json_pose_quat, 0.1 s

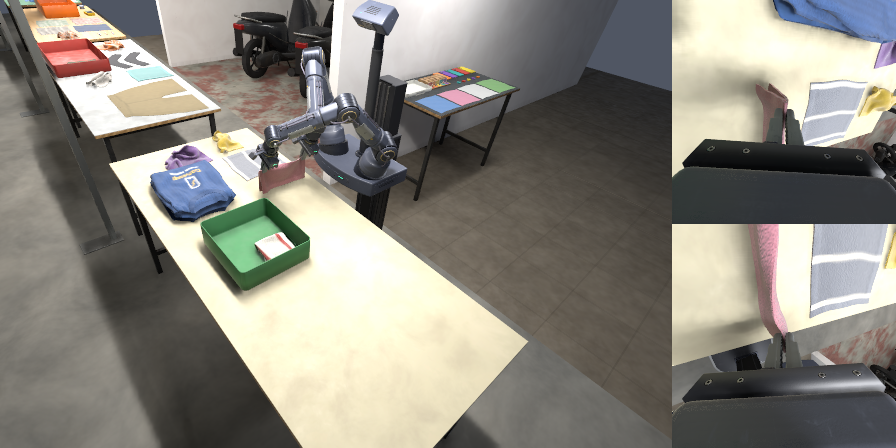R 330 -63 139, 0 -42 -91, 0 -91 42, 4. L 546 -65 140, 0 -41 -91, 0 -91 41, 4. Base. Camera 1271 1194 1045, -53 -55 -64, -76 64 8
{"right": {"position": [0.330, -0.063, 0.139], "rotation": [0.214, 0.977, -0.002, 0.001], "gripper": 0.004}, "left": {"position": [0.546, -0.065, 0.140], "rotation": [0.212, 0.977, 0.000, -0.001], "gripper": 0.004}, "base": [0.000, 0.000, 0.000]}

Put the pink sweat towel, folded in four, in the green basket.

{"right": {"position": [0.330, -0.057, 0.127], "rotation": [0.227, 0.974, -0.002, 0.000], "gripper": 0.000}, "left": {"position": [0.546, -0.059, 0.127], "rotation": [0.225, 0.974, 0.000, -0.001], "gripper": 0.000}}
